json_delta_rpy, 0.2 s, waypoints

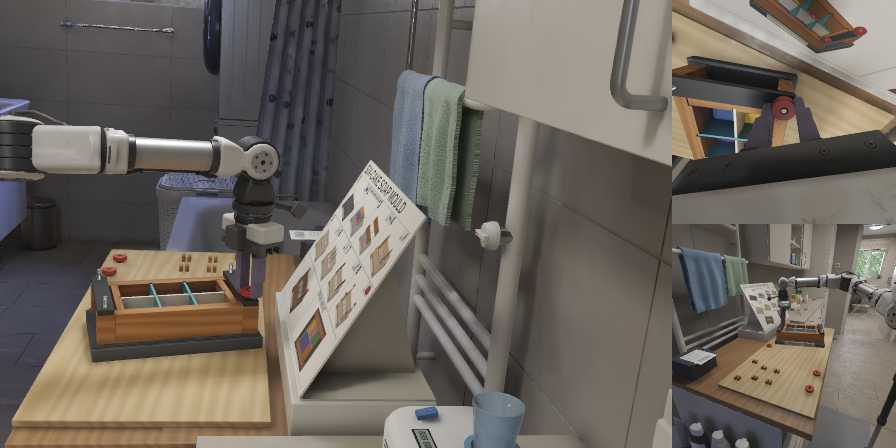R 799 -204 116, 0 0 -100, 60 -80 0, 27. Camera 760 -1424 552, 14 96 -25, 99 -13 7

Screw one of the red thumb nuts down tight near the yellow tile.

{"arm": {"position": {"x": 0.0, "y": -0.1, "z": -0.5}, "rotation": {"roll": 0.1, "pitch": 0.2, "yaw": -2.8}, "grip": 0.38}}
